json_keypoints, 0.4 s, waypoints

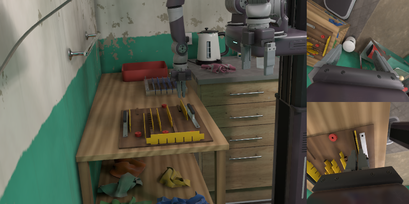R 355 -117 84, 0 0 -100, -100 0 0, 10. L 187 434 317, -1 0 -100, -35 94 0, 94. Base. Camera 560 1507 571, -4 -95 -30, -100 6 -6
{"right": {"points": [355.0, -116.8, 203.8, 369.9, -116.7, 83.8, 340.0, -116.9, 83.8]}, "left": {"points": [187.4, 434.5, 437.1, 166.7, 487.5, 317.0, 206.7, 380.7, 317.2]}, "base": [0.0, 0.0, 0.000]}

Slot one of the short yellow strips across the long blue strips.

{"right": {"points": [354.8, -148.3, 176.9, 369.8, -148.2, 56.9, 339.9, -148.3, 56.9]}, "left": {"points": [187.3, 434.2, 437.3, 166.6, 487.1, 317.2, 206.6, 380.4, 317.4]}}
